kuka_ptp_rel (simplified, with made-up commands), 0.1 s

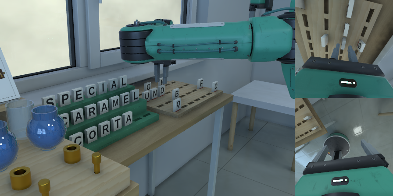R joints 115 53 -89 117 -67 102 -114, 467 -237 265, 0 0 -100, 0 -100 0, 110. L joints 84 43 -85 99 85 -91 -22, 606 214 51, 0 0 -100, 98 22 0, 28. Torso joints 475. Base. Camera -266 1002 369, 73 -60 -32, -63 -78 2

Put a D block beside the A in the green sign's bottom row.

R: PTP_REL {A1 -0.01, A2 -0.03, A3 -0.01, A4 -0.05, A5 -0.01, A6 0.00, A7 -0.02}
L: PTP_REL {A1 -1.05, A2 -0.17, A3 -0.32, A4 -0.22, A5 -0.87, A6 0.88, A7 0.45}
